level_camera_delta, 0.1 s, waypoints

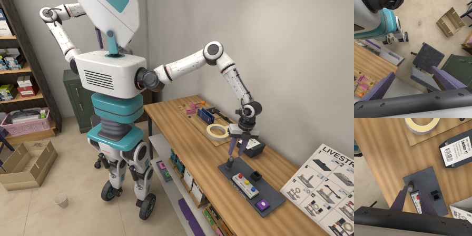R 333 579 569, -1 100 1, 100 1 -3, 39. L -474 248 1222, 0 100 0, -93 0 37, 128. Base. Camera 720, 3 56 83, 100 -6 0

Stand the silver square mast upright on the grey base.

R540482522499500499506 L501500500 B500500499
